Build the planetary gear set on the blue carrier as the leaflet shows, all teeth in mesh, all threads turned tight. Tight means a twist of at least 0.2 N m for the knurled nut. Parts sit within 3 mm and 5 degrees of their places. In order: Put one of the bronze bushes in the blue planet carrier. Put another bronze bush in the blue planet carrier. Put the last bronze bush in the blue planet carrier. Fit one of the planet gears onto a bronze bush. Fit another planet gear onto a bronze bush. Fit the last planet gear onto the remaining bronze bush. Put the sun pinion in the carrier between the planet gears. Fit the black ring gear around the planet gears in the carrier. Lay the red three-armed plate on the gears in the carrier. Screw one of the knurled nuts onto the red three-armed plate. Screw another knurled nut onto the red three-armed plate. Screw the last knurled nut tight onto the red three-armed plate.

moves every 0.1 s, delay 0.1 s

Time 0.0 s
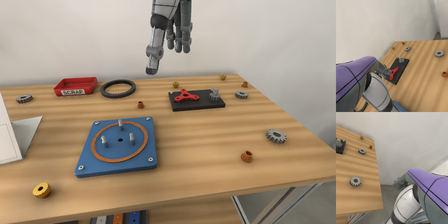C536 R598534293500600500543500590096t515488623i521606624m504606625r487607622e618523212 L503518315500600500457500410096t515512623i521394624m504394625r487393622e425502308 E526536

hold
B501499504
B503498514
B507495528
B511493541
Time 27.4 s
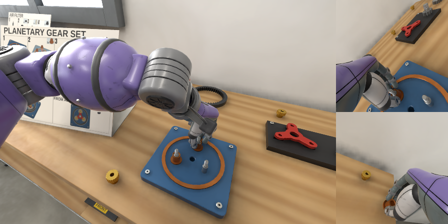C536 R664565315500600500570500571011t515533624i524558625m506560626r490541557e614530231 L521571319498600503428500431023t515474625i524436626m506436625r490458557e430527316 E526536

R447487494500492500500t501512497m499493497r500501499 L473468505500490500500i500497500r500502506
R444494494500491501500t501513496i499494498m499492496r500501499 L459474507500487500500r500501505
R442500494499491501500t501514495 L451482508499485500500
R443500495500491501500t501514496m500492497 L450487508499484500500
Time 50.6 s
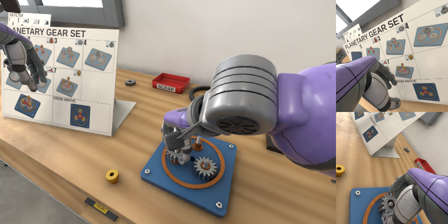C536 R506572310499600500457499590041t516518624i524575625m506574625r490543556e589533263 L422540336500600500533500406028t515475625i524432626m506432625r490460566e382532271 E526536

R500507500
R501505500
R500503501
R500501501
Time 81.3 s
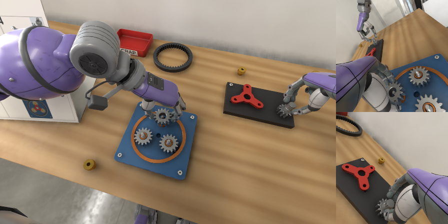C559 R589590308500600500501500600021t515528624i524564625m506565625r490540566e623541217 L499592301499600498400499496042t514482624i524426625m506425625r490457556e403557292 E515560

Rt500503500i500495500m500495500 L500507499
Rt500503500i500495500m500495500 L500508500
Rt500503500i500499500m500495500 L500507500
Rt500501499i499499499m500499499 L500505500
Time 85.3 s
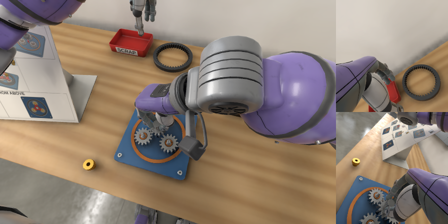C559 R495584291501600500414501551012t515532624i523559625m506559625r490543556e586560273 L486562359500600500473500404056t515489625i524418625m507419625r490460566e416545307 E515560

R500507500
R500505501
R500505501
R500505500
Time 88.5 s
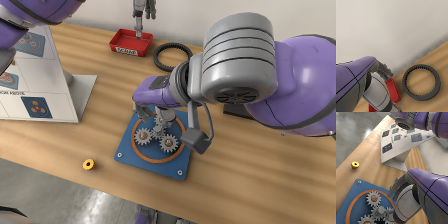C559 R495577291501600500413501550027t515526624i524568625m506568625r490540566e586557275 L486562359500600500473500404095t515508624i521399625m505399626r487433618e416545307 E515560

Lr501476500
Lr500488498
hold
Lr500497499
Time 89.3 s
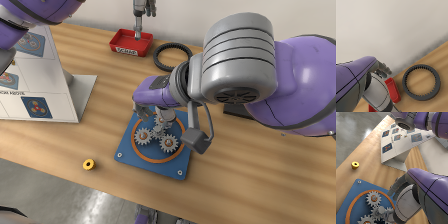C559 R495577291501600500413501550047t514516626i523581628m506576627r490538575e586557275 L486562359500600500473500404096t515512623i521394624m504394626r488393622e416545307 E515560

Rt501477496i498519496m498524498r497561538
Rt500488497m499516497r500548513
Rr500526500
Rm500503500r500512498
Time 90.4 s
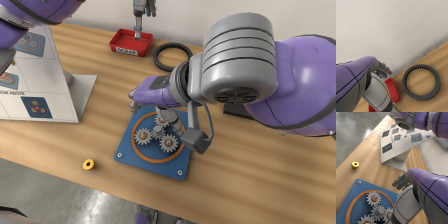C559 R495577291501600500413501550096t515487623i521605624m504606626r487607621e586557275 L486562359500600500473500404096t515512623i521394624m504394626r488393622e416545307 E515560

R505501518500503500500t500513502i500489501m500493500r500492500
R509502530500505500500t500516501i500485501m500488500r500488500
R512503539500507500500t500512500i500488500m500489500r500488500
R514503547500510500500t500510500i500489500m500489500r500488500e504494500
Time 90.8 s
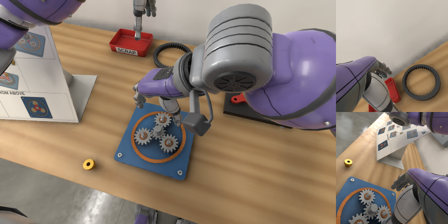C559 R498578300501600499416501554077t515502625i521592625m504597626r487597621e587556275 L486562359500600500473500404096t515512623i521394624m504394626r488393622e416545307 E515560

R515504553500512500500t500511500i500488500m500489500r500488500e501493502
R516504554501513500500t500513500i500488500m500488500r500488500
R516504552501513500500t500511500i500488500m500488500r500488500
R516504553501513500500t500509500i500489500m500488500r500488500
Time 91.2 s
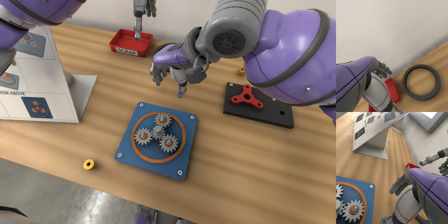C559 R505580322501600499427502568049t515516625i521577625m504582626r487581621e586554276 L486562359500600500473500404096t515512623i521394624m504394626r488393622e416545307 E515560

R515504553501513500500t500509500i500495500m500487500r500489500
R515505553501513500500t500503500i500496500m500494500r500495500
R515507553501512500500t500503500m500495500r500496500
R513514547502510500500t501503499i500496499m500498499r500498500
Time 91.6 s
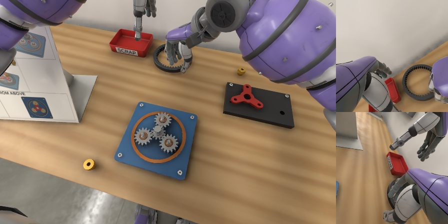C559 R511582344501600498441502580030t515524625i521569626m504570626r487570622e580552280 L486562359500600500473500404096t515512623i521394624m504394626r488393622e416545307 E515560

R511520538502509500500t501508498i500495499m500497499
R507522524501507500500t500501500i500501500m500499500e492504502
R503519512501504500500i500502501
R501511504501502500500
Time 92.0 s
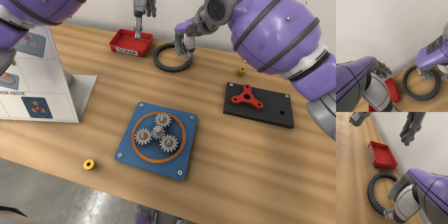C559 R515589357500600499450501586022t515529623i521565625m504567625r487568621e576553282 L486562359500600500473500404096t515512623i521394624m504394626r488393622e416545307 E515560

R499505500
R499501499
hold
R500501500
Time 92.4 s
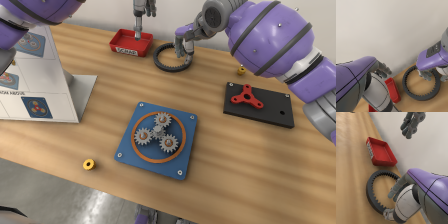C559 R515591358500600500451500587026t515527624i521567626m504567625r487568621e576554282 L486562359500600500473500404096t515512623i521394624m504394626r488393622e416545307 E515560

R500508499
R500515499
R500517499
R500517500
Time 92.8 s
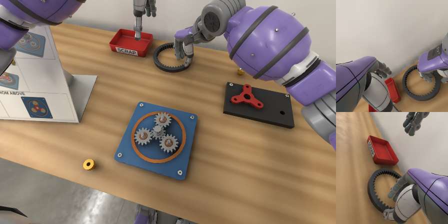C559 R515595358500600500451500587026t515527624i521567626m504567625r487568621e576556281 L486562359500600500473500404096t515512623i521394624m504394626r488393622e416545307 E515560

R500514500
R500511500t500503500i500496500m500497500r500497500
R500508500t500505500i500494500m500495500r500495500
R500506500t500505500i500493500m500495500r500501500
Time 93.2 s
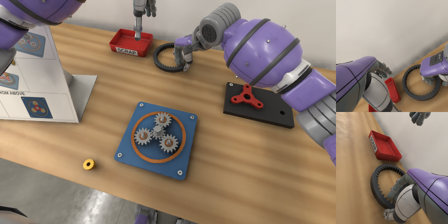C559 R515601358500600500451500587022t515528624i521565626m504566626r487567622e575559280 L486562359500600500473500404096t515512623i521394624m504394626r488393622e416545307 E515560

R501503500t500504500i500493500m500494500r500501500
Rt500504500i500493500m500495500
Rt500505500i500498499m500499500
Rt500505498i500493497m500497498r500499500
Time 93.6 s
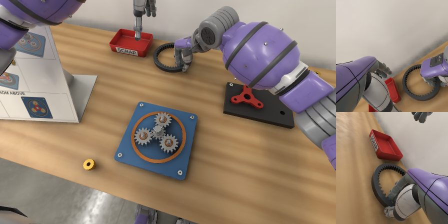C559 R515601358500600500451500587013t515532625i521560627m504561626r487568622e575559280 L486562359500600500473500404096t515512623i521394624m504394626r488393622e416545307 E515560

Rt501516494i499488495m500494497r500497499
R501501499t503525489i499482493m500491496r500496499
R503501495t503527489i499481493m500491496r500496499
R506501490t503526489
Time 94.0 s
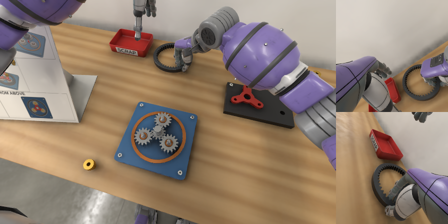C559 R515602357500600500451500587010t515535624i522559626m504560625r487567622e576559279 L486562359500600500473500404096t515512623i521394624m504394626r488393622e416545307 E515560

R508501485
R510501482r500496499
R511501479
R513501476
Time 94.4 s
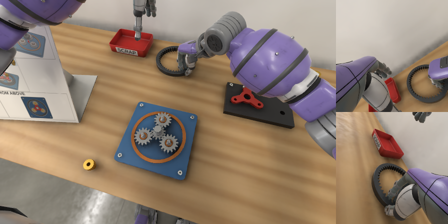C559 R519602351500600501451500587010t516534624i523559626m504560625r487566621e582561275 L486562359501600500473500404096t515512623i521394624m504394626r488393622e416545307 E515560

R514501474e523501484
R514501473
R515501472499500500500
R515501471
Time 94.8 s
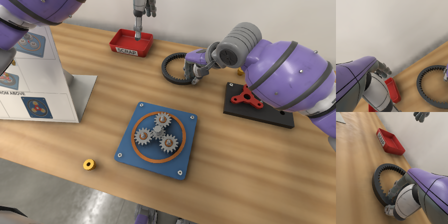C559 R525602340500600501451499587010t516534624i523559626m504560625r487566621e591562268 L486562359501600500473500404096t515512623i521394624m504394626r488393622e416545307 E515560

R515501472
R514501472
R513501474
R513501475
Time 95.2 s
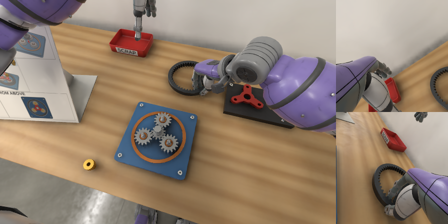C559 R530602328500600501451499587010t516534624i523559626m504560625r487566621e599563259 L486562359501600500473500404096t515512623i521394624m504394626r488393622e416545307 E515560

R512501478
R510501481
R508501484
R506501487t501520493i497486495m500494498
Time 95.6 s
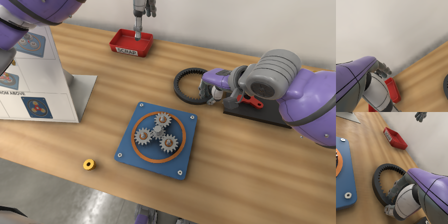C559 R534602320500600500451499587010t516534624i523559626m504560625r487566621e605563252 L486562359501600500473500404096t515512623i521394624m504394626r488393622e416545307 E515560

R504501493t500507498i499495498m500498499r500499500
R502501498500501500500t500499500i501500500m500501500r500501500
Rt500499500i501501500m500501500r500502500
R500500500t500498500i501501500m500502500r500502500
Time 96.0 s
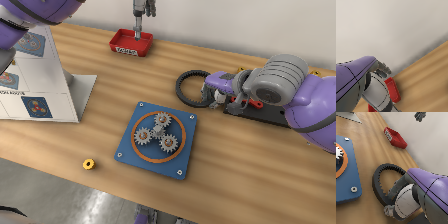C559 R535602319500600501452499588013t516533624i523560626m504561626r487567622e606563250 L486562359500600500473500404096t515512623i521394624m504394626r488393622e416545307 E515560

R500497500t500498500i500502500m500502500r500502500
R500492500t500495500i500507500m500505500r500506500
R500485500t499495500i499508499m500506499r500506500
R500480500i498506499m500504500r500503500
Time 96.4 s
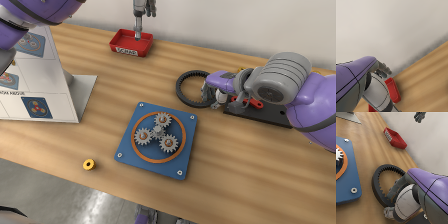C559 R535599319500600501452499588023t516528624i523567626m504566625r487573622e606561251 L486562359500600500473500404096t515512623i521394624m504394626r488393622e416545307 E515560

R500481501i498501499m500501500r500499500
R499484501r500497500
R499490500i500498500r500496500
R500496500r500496500
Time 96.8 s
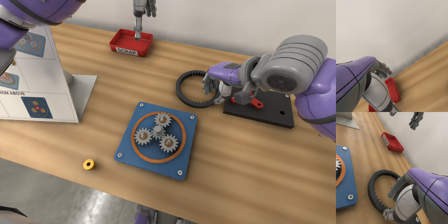C559 R535592319500600500452499588026t515527624i521568625m504568625r487571622e606559253 L486562359500600500473500404096t515512623i521394624m504394626r488393622e416545307 E515560

hold
hold
R500496500e501494503
R500490500
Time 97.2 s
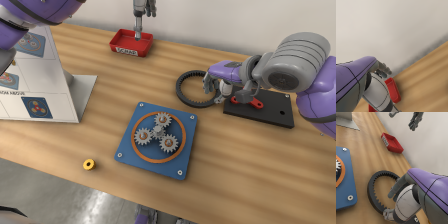C559 R535591319500600500452500588026t515527624i521567625m504568625r487568622e607558253 L486562359500600500473500404096t515512623i521394624m504394626r488393622e416545307 E515560

R500484500
R500481500
R500483500
R500487500
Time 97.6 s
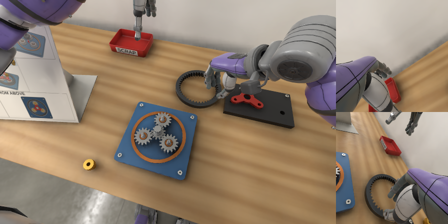C559 R535584319500600501452499588026t515527624i521567625m504568625r487568622e607554255 L486562359500600500473500404096t515512623i521394624m504394626r488393622e416545307 E515560

R499492500
hold
R500500500
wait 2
B500495500
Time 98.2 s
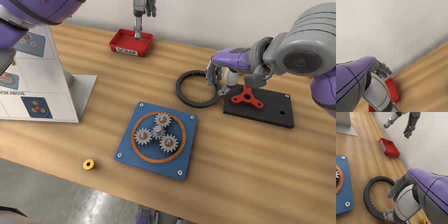C559 R535582319500600500452499588026t515527624i521567625m504568625r487568622e607554256 L486562359500600500473500404096t515512623i521394624m504394626r488393622e416545307 E515560

B500487500
B500479500
B500473500
B500470500
